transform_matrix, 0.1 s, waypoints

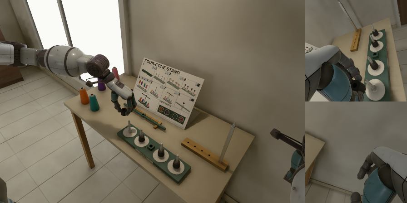R 776 -497 243, -1 -1 -100, 100 0 -1, 20, tips 24 30 133, 25 87 135, 9 54 93. L 544 177 160, -1 0 -100, -63 77 1, 21, tips 21 -36 153, 34 -78 155, 9 -76 154. Base. Camera 204 -492 789, 49 62 -61, 79 -61 1
right matrix: -0.004 1.000 -0.007 0.776 1.000 0.004 -0.007 -0.497 -0.007 -0.007 -1.000 0.243; gripper: 0.020; thumb: 0.024 0.030 0.133; index: 0.025 0.087 0.135; middle: 0.009 0.054 0.093
left matrix: -0.773 -0.634 -0.009 0.544 -0.634 0.773 -0.001 0.177 0.008 0.005 -1.000 0.160; gripper: 0.021; thumb: 0.021 -0.036 0.153; index: 0.034 -0.078 0.155; middle: 0.009 -0.076 0.154
base: 0.000 0.000 0.000

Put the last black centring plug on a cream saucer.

right matrix: 0.001 1.000 -0.002 0.776 1.000 -0.001 0.002 -0.496 0.002 -0.002 -1.000 0.242; gripper: 0.022; thumb: 0.024 0.029 0.133; middle: 0.009 0.054 0.092
left matrix: -0.781 -0.625 -0.001 0.548 -0.625 0.781 -0.006 0.144 0.004 -0.004 -1.000 0.148; gripper: 0.006; thumb: 0.022 -0.045 0.151; index: 0.033 -0.073 0.154; middle: 0.009 -0.073 0.153
